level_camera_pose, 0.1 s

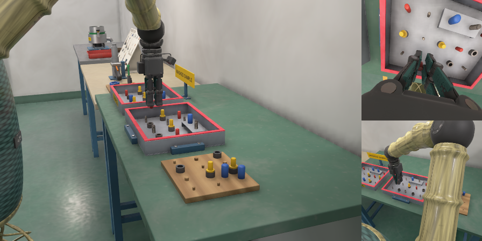R -97 328 1224, 0 100 0, 27 0 -96, 12. Camera 428, -1 31 95, 100 2 0
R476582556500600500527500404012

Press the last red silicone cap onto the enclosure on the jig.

R472584566500600501528501404010
